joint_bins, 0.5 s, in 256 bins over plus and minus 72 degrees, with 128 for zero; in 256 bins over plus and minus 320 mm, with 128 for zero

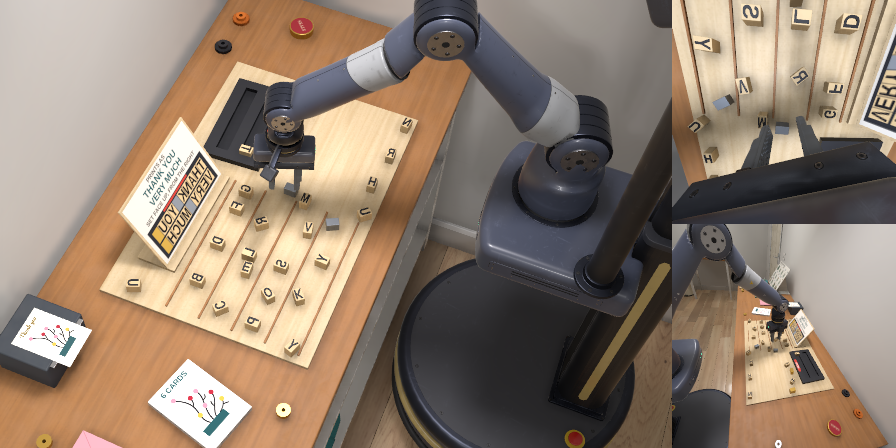R joints -18 51 76 0 52 -93, 549 163 85, 1 0 -100, 93 36 1, 36. Torso joints 531. Base. Camera 114 1168 1617, 17 -52 -84, -93 -37 4

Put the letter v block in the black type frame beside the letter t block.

122 124 136 128 124 48 84 128 128 128 128
